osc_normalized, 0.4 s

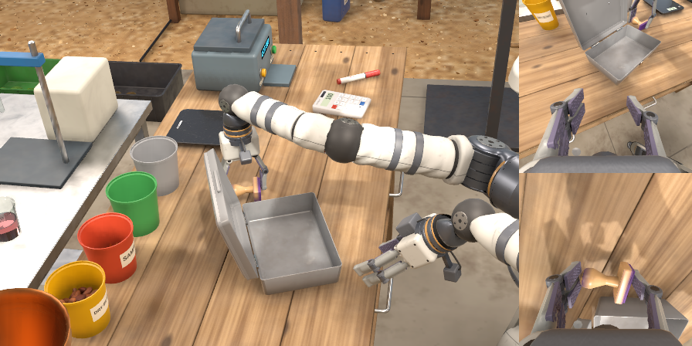R 382 -609 46, 2 3 -100, -94 34 0, 77. L 365 -152 147, 28 -65 -71, -92 -39 0, 70. Camera 988 564 1047, -39 -71 -59, -84 53 -8

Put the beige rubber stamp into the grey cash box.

[-0.127, 0.049, 0.253, 0.000, 0.000, 0.000, -0.12, 0.000, 0.000, 0.000, 0.000, 0.000, 0.000, -0.16]
